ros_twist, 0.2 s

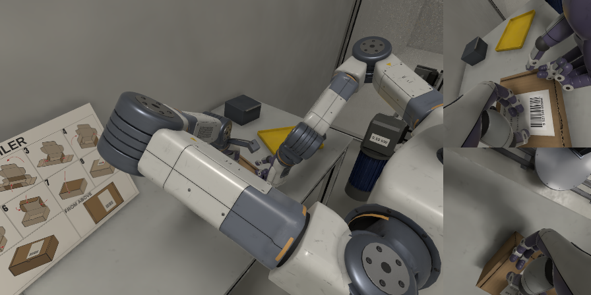R 474 -94 95, 90 -6 -44, -43 4 -90, 12, tips 15 32 125, 23 63 125, 6 57 124, -10 40 66, -22 39 59. L 527 -8 82, -2 7 -100, -40 91 8, 27, tips 15 -25 125, 23 -66 124, 6 -68 125, -10 -40 66, -22 -39 60. Base. Camera 32 507 675, 59 -57 -57, -66 -75 7

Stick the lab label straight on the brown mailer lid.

right_twist: {linear: {x: 0.000, y: 0.000, z: 0.000}, angular: {x: 0.00, y: 0.00, z: 0.00}}
right_gripper: {position: 0.025}
right_thumb: {thumb_x: 0.000, thumb_y: 0.000, thumb_z: 0.000}
right_index: {index_x: 0.004, index_y: -0.006, index_z: 0.004}
right_middle: {middle_x: -0.001, middle_y: 0.016, middle_z: 0.001}
right_ring: {ring_x: 0.000, ring_y: 0.000, ring_z: 0.000}
right_little: {little_x: 0.000, little_y: 0.000, little_z: 0.000}
left_twist: {linear: {x: -0.055, y: 0.007, z: -0.006}, angular: {x: 0.02, y: 0.02, z: -0.01}}
left_gripper: {position: 0.031}
left_thumb: {thumb_x: 0.000, thumb_y: 0.000, thumb_z: 0.000}
left_index: {index_x: -0.002, index_y: -0.005, index_z: 0.003}
left_middle: {middle_x: 0.005, middle_y: -0.002, middle_z: 0.003}
left_ring: {ring_x: 0.000, ring_y: 0.000, ring_z: 0.000}
left_little: {little_x: 0.000, little_y: 0.000, little_z: 0.000}
cmd_vel: {linear: {x: 0.000, y: 0.000}, angular: {z: 0.00}}
